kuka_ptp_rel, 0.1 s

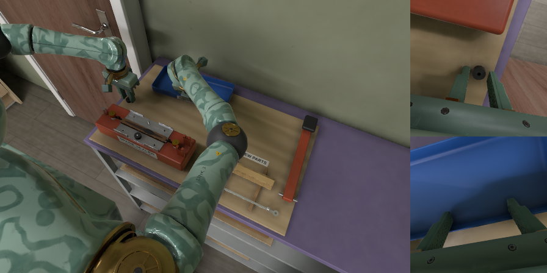R joints 85 6 -88 61 -144 85 30, 640 -25 33, 36 2 -93, 7 -100 1, 90. L joints 100 35 -110 89 117 -85 78, 526 199 32, -1 0 -100, 1 100 0, 30. Torso joints 314. Base. Camera 101 -322 739, 48 23 -85, 44 -90 1

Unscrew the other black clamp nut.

R: PTP_REL {A1 0.02, A2 0.13, A3 -0.55, A4 1.16, A5 -0.25, A6 0.72, A7 2.62}
R: GRIP(89.8)
L: PTP_REL {A1 0.61, A2 0.15, A3 0.08, A4 0.17, A5 0.77, A6 -0.63, A7 0.10}
SET_torso({t1 1.5})
